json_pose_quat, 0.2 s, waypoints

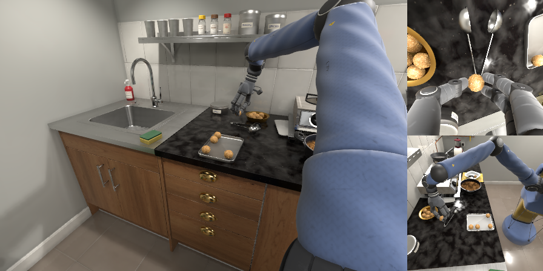R 710 -897 91, 20 18 -96, -4 98 17, 27, tips 0 -25 176, 15 25 178, -15 24 178. Base. Head -43 26. Camera 122 -70 421, 66 -61 -44, -68 -73 0
{"arm": {"position": [0.710, -0.897, 0.091], "rotation": [0.100, -0.012, 0.991, 0.089], "gripper": 0.027, "thumb": [0.000, -0.025, 0.176], "index": [0.015, 0.025, 0.178], "middle": [-0.015, 0.024, 0.178]}, "base": [0.000, 0.000, 0.000], "head": [-0.751, 0.449]}

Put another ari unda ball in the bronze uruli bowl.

{"arm": {"position": [0.699, -0.951, 0.090], "rotation": [0.092, -0.094, 0.987, 0.092], "gripper": 0.013, "thumb": [0.000, -0.019, 0.174], "index": [0.015, 0.020, 0.177], "middle": [-0.015, 0.018, 0.176]}, "head": [-0.749, 0.451]}
